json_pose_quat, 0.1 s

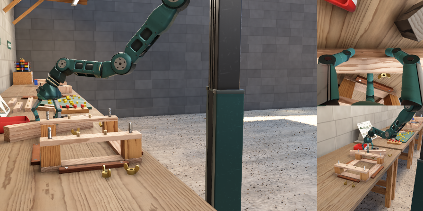R 620 -85 59, 0 0 -100, -96 -30 0, 84, tips 0 -51 153, 44 25 153, -44 25 153. Base. Camera 173 1365 306, -2 -99 -13, -100 2 0
{"arm": {"position": [0.620, -0.085, 0.059], "rotation": [0.000, -0.805, 0.594, -0.003], "gripper": 0.084, "thumb": [0.000, -0.051, 0.153], "index": [0.044, 0.025, 0.153], "middle": [-0.044, 0.025, 0.153]}, "base": [0.000, 0.000, 0.000]}

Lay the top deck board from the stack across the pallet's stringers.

{"arm": {"rotation": [0.001, -0.805, 0.594, -0.003], "gripper": 0.077, "thumb": [0.000, -0.045, 0.153], "index": [0.039, 0.022, 0.153], "middle": [-0.039, 0.022, 0.153]}}
